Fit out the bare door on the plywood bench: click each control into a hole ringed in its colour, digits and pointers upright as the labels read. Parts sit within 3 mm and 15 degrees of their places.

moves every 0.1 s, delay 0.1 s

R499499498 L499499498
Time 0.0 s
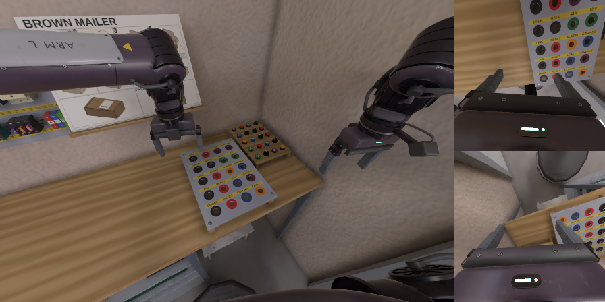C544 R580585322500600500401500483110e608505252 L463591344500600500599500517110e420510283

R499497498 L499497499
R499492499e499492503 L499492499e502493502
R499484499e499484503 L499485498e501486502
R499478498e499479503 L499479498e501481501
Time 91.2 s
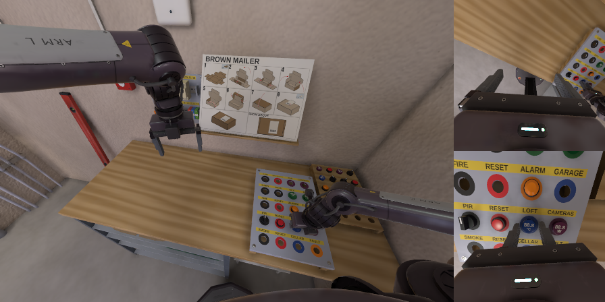C544 R573667314501598517600500495041e626561266 L463589344500600500599500517110e420510282

R500483499
R510484501501502500500
R522486505501505500500
R536489509503509500500
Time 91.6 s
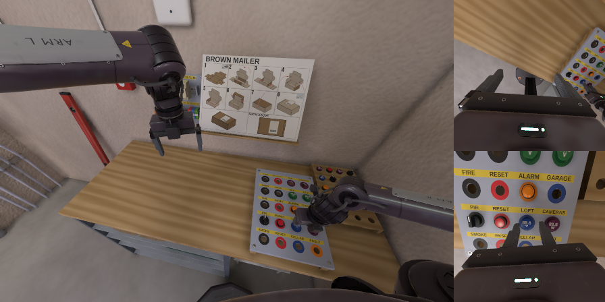C544 R578661315502598518600500491041e628557261 L463589344500600500599500517110e420510282

R546491513504512499500
R550494514505514499500
R550496514506516498500
R547497512506517498500
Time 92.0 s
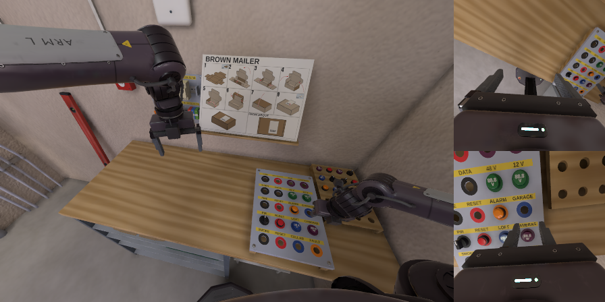C544 R599658322508597525595500470041e628551251 L463589344500600500599500517110e420510282

R544498512505517498500e500499492
R543499511505517497500e500502495
R542500511506517497500
R542500511505517496500
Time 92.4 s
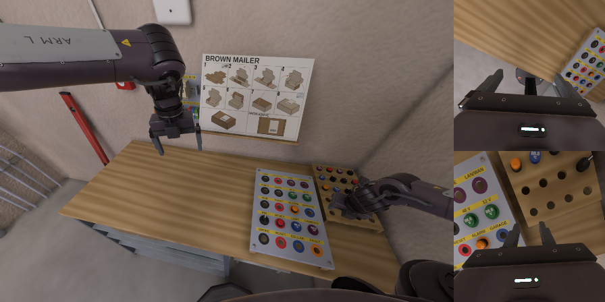C544 R619657327518594529584501446041e628550248 L463589344500600500599500517110e420509282

R543501510505517496500
R543501511505517496500
R545502510504517495500
R548503511504517495500
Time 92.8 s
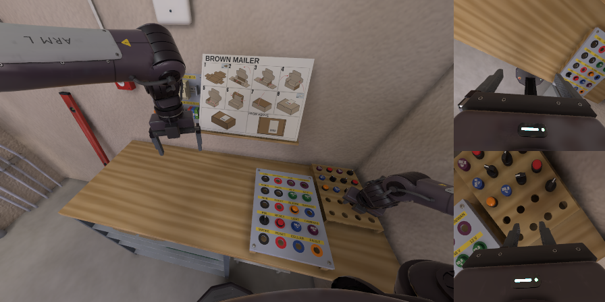C544 R636658332530591529570500428041e628551250 L463589344500600500599500517110e420510282

R549505512504516496500
R545506511503513496500
R539507509502510496500
R528507506501507497500
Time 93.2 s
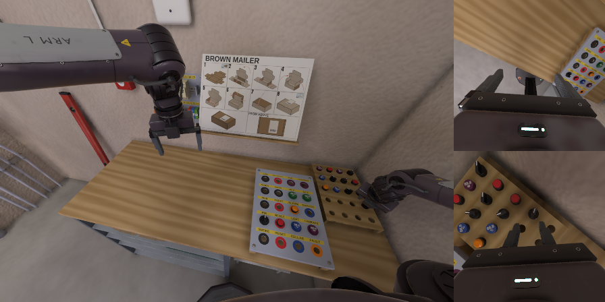C544 R659662338542587525551500414041e628556259 L463589344500600500599500517110e420509282

R518506504501504499500
R510504502501502499500
R503503499
R500501498
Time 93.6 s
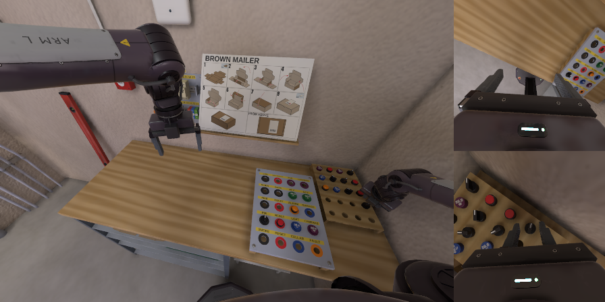C544 R665664339544587524547500412041e627558262 L463589344500600500599500517110e420509282

hold
hold
R499499499
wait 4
R499505499
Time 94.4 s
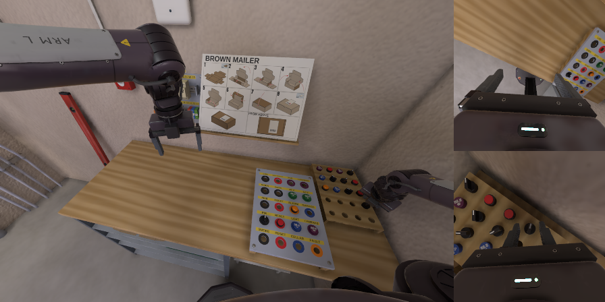C544 R665665339544587524547500412041e627558262 L463589344500600500599500517110e420509282

R498512499
R498515500
R500513500
R499509499
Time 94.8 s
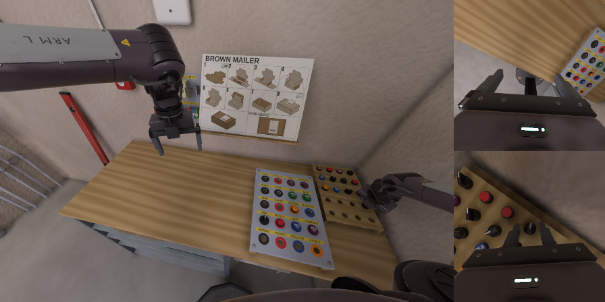C544 R665671340544587524547500412041e626561266 L463589344500600500599500517110e420509282

R499504498
R498501498
hold
hold
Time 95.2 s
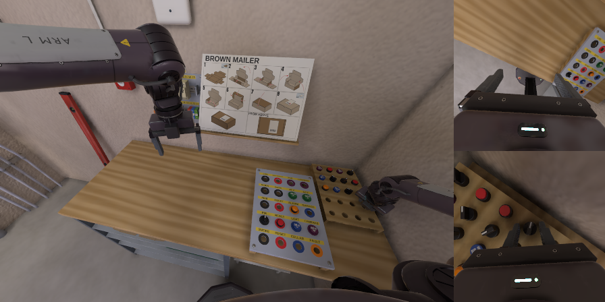C544 R664673339544586524547500412041e626562266 L463589344500600500599500517110e420509282

R500499499500500500460
hold
hold
hold
hold
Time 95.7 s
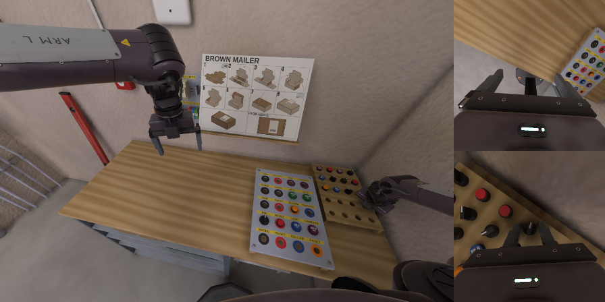C544 R665673339544587523547500412040e626562266 L463589344500600500599500517110e420509282

hold
R499498499
hold
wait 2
R499490499
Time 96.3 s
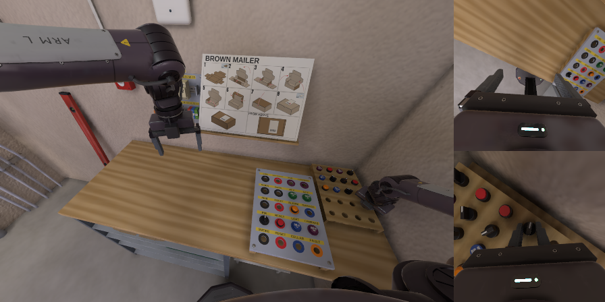C544 R665673339544587523547500412026e626562266 L463589344500600500599500517110e420509282

R499480499
R499471498
R497467497
R489472491500498500500
